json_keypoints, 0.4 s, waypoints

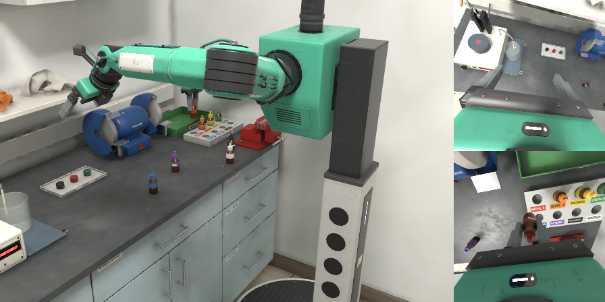R 695 -257 169, 0 0 -100, 0 -100 0, 31. L 473 555 427, 71 -1 -71, 0 -100 1, 110. Base. Camera -518 1399 832, 49 -78 -39, -85 -53 1
{"right": {"points": [695.3, -257.7, 288.7, 694.9, -231.8, 168.8, 695.1, -282.5, 168.5]}, "left": {"points": [387.8, 557.0, 511.5, 472.5, 490.5, 427.7, 473.1, 620.5, 426.0]}, "base": [0.0, 0.0, 0.000]}

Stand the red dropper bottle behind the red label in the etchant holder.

{"right": {"points": [717.7, -287.2, 256.4, 717.6, -266.7, 136.4, 717.6, -307.5, 136.4]}, "left": {"points": [387.5, 557.5, 511.4, 472.3, 491.0, 427.6, 472.9, 621.0, 425.9]}, "base": [-0.1, 0.0, 0.000]}
